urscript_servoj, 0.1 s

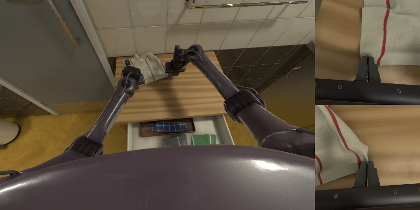R joints 45 19 -39 59 -52 -51 80, 673 -158 157, 40 5 -92, 0 -100 -5, 2. L joints 24 2 -31 75 8 -75 32, 614 77 142, 40 7 -91, 18 -98 0, 2. Torso joints 767. Base. Camera 120 -8 784, 47 -5 -88, -11 -99 0
servoj([0.7886, 0.3302, -0.6761, 1.0250, -0.9034, -0.8869, 1.4007]) # right
rq_move(249) # right
servoj([0.4113, 0.0316, -0.5364, 1.3028, 0.1455, -1.3169, 0.5645]) # left
rq_move(251) # left
set_torso([0.767])
set_base([0.000, 0.000, 0.0000])

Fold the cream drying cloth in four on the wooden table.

servoj([0.7904, 0.3304, -0.6773, 1.0217, -0.8999, -0.8889, 1.4000]) # right
rq_move(246) # right
servoj([0.4124, 0.0337, -0.5418, 1.2903, 0.1483, -1.3107, 0.5668]) # left
rq_move(248) # left
set_base([0.000, 0.000, -0.0001])
